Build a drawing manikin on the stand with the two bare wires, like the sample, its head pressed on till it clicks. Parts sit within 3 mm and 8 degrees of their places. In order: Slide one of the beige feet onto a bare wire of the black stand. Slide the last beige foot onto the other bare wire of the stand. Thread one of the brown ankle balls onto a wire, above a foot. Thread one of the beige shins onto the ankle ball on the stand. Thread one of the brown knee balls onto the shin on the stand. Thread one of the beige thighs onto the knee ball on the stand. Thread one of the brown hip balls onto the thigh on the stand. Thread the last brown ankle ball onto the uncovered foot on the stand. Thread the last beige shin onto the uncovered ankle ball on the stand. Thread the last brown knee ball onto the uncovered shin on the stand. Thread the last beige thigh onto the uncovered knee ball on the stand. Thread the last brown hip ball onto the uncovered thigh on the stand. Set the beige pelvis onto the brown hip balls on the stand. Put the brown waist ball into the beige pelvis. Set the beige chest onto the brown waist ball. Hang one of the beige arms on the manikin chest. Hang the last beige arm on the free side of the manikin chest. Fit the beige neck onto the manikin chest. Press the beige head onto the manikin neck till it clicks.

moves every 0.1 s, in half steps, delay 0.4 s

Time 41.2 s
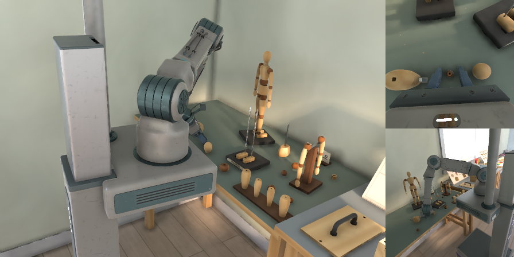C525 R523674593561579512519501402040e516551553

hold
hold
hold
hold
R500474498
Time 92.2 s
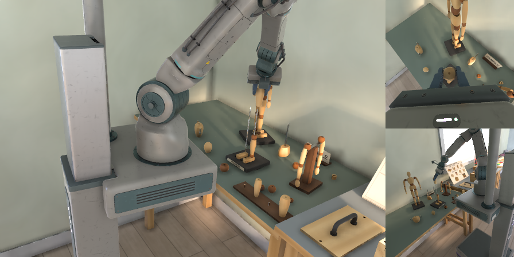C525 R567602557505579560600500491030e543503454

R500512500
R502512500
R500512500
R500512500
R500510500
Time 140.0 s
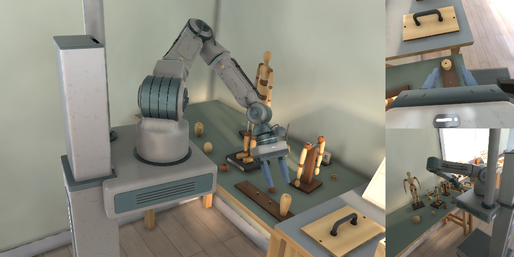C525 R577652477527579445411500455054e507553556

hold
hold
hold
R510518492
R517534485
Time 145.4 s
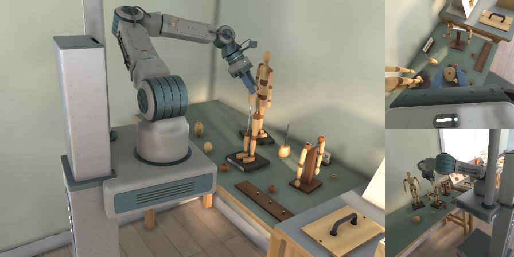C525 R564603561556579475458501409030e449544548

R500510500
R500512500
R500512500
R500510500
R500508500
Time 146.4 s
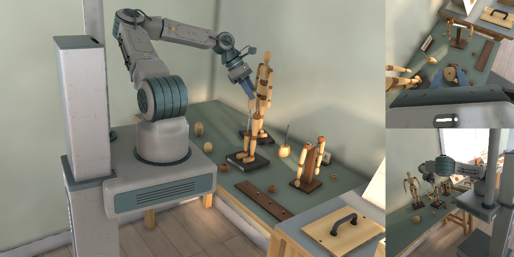C525 R564608560556579475458501409030e449546549

R500570500
R500578500e507544518
R500576498
R500564500
R500544500
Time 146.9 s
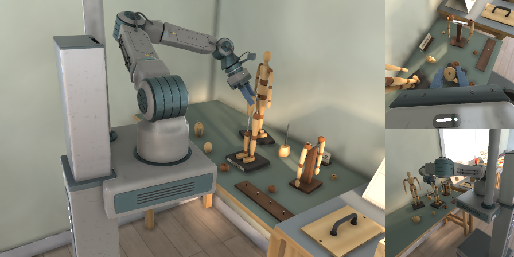C525 R564615561556579475458500409030e450548550

R500526500
R502514498
hold
hold
hold
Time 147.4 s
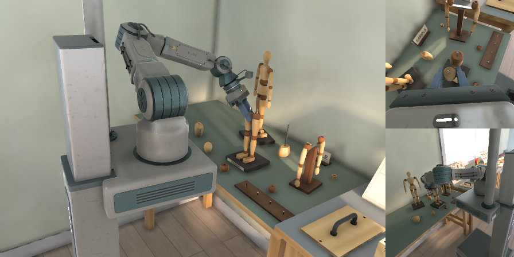C525 R564631561556579474458501409030e451557553

R502502498500500502510
R502500498500500502507
hold
R502498498
hold
hold
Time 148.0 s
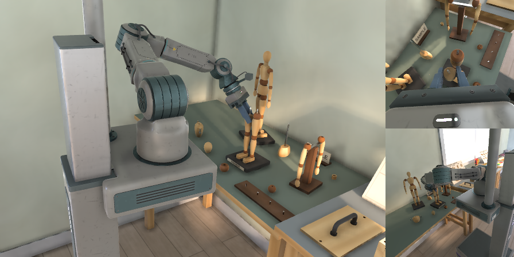C525 R564632561556579474458500409036e451558553

hold
R487478505
R469462510
R446464504
R437484489500502498514
R446522465500504500500
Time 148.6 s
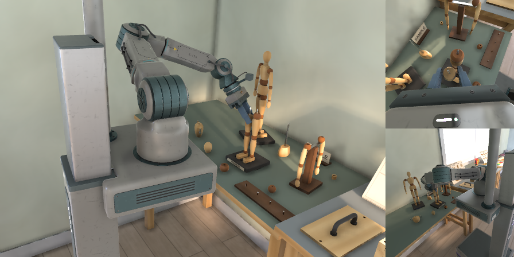C525 R564632561555579474458500409037e451558553

R465552440500506500500e464518485
R488556418498506500500e485514495
R504542407498506500500e504494501
R520524402500506500500e527472507
R530514400500506500500e544462513
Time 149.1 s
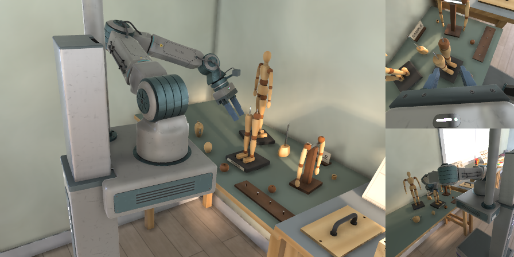C525 R551630557555579474456501410051e440555547

R536508401500504500500e564452517
R542512404500504500500
R548524412500506500500
R552540423500506500500
R550550445500506500500e655452511
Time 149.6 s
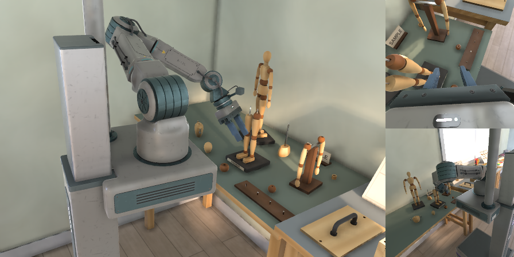C525 R554638532554579470452500412051e443552548

R544556464500506500500e662458496
R542560476498504500500
R546570483500504500500
R546576485
R535568489
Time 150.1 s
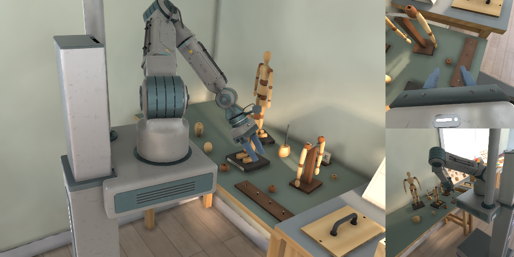C525 R566648513553579468447500415051e476537552

R522548492
R509524496500502500500
hold
hold
R500498498
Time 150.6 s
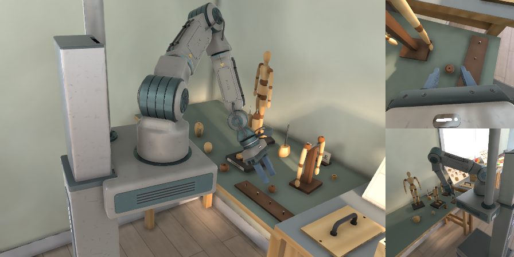C525 R577665508552578466445500416051e513539549

hold
hold
hold
R507514495
R514530491502500500500
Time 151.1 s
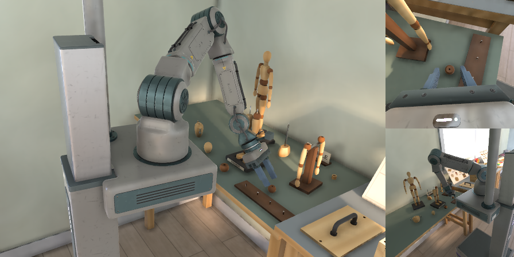C525 R577667508552578466445500417051e516541549

R518538489
R516532493
R507518495
hold
hold
hold
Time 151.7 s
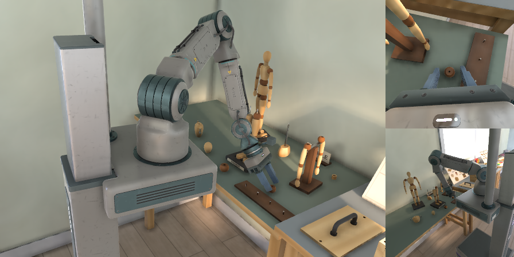C525 R580672507551579466445501417051e523545548

R500500500500500500495
hold
R500500500500500500495
hold
R500500500500500500495
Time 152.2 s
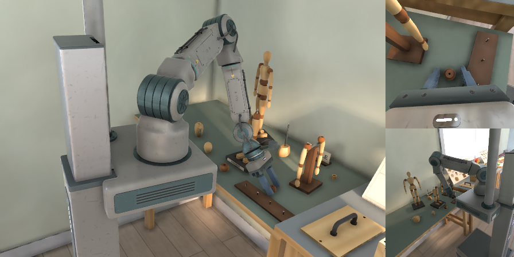C525 R581674506552579466445501417051e525547547

hold
R500500500500500500495
hold
R500500500500500500495
hold
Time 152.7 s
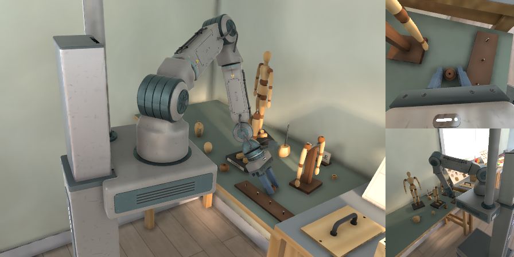C525 R581674506552579466445501417036e525547547

R500500500500500500495
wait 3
R500476500
R497448504
R495422515500498500500
R491410525500496500500
